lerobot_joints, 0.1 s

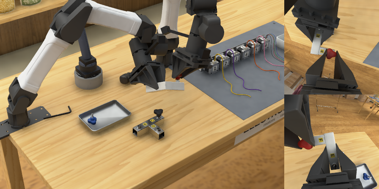R joints 76 39 77 77 152 -100, 324 60 145, 83 -31 -45, -15 -92 36, 25. L joints 22 8 87 72 74 20, 334 121 168, 10 -34 -93, 9 94 -33, 27. Camera 1216 -700 986, -63 49 -60, 60 80 2
{"right_j1.pos": 76.2, "right_j2.pos": 38.5, "right_j3.pos": 77.3, "right_j4.pos": 76.9, "right_j5.pos": 152.2, "right_j6.pos": -99.7, "right_grip.pos": 33, "left_j1.pos": 22.4, "left_j2.pos": 8.4, "left_j3.pos": 86.5, "left_j4.pos": 71.8, "left_j5.pos": 73.9, "left_j6.pos": 19.9, "left_grip.pos": 36}

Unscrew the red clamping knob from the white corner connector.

{"right_j1.pos": 76.2, "right_j2.pos": 38.5, "right_j3.pos": 77.3, "right_j4.pos": 76.9, "right_j5.pos": 152.2, "right_j6.pos": -99.6, "right_grip.pos": 19, "left_j1.pos": 15.5, "left_j2.pos": 3.0, "left_j3.pos": 97.5, "left_j4.pos": 63.1, "left_j5.pos": 62.5, "left_j6.pos": 34.4, "left_grip.pos": 34}
